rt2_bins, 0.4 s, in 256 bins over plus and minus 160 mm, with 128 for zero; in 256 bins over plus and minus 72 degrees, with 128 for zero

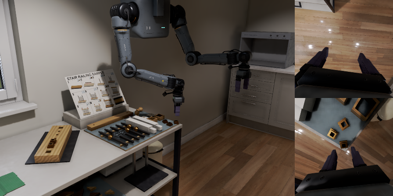R 240 61 87, 0 0 -100, -77 64 0, 44. L 550 332 275, 0 0 -100, 0 100 0, 94. Camera 1301 -1176 698, -71 64 -30, 67 74 0

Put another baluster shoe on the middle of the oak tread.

0 128 128 117 128 128 127 134 128 128 128 128 128 128 0
